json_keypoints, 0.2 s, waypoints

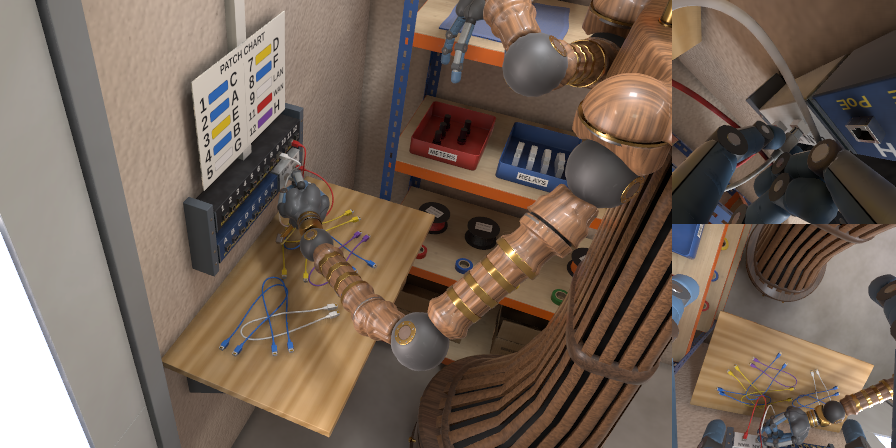R 355 -165 592, -19 15 -97, 43 90 5, 195, tips 0 -110 179, 109 0 179, 0 109 179, -109 0 179. L 774 -27 214, 54 -84 -6, 83 54 -10, 0, tips 0 -21 146, 13 1 180, 0 25 104, -12 0 179. Base. Camera 266 1226 1254, 22 -72 -66, -94 -34 5
{"right": {"points": [378.8, -183.2, 708.5, 308.6, -262.3, 586.7, 402.2, -68.5, 597.6], "thumb": [0.0, -109.7, 178.9], "index": [109.4, 0.0, 179.0], "middle": [0.0, 109.5, 179.0], "ring": [-109.4, 0.0, 179.0]}, "left": {"points": [708.9, 73.8, 221.9, 781.9, -21.6, 213.1, 765.2, -32.4, 215.1], "thumb": [0.0, -20.8, 146.0], "index": [13.2, 1.4, 179.6], "middle": [0.0, 24.7, 104.4], "ring": [-12.4, -0.3, 179.0]}, "base": [0.0, 0.0, 0.000]}

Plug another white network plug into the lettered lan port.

{"right": {"points": [378.6, -183.4, 708.5, 308.2, -262.0, 586.7, 402.1, -68.5, 597.9], "thumb": [0.0, -109.6, 178.9], "middle": [0.0, 109.4, 179.0]}, "left": {"points": [710.8, 74.5, 222.0, 783.8, -20.9, 213.1, 767.1, -31.7, 215.1], "thumb": [0.0, -25.8, 139.5], "index": [-2.9, 0.8, 170.7], "middle": [0.0, 25.8, 111.9], "ring": [2.3, 0.1, 171.1]}, "base": [0.1, -0.2, 0.000]}
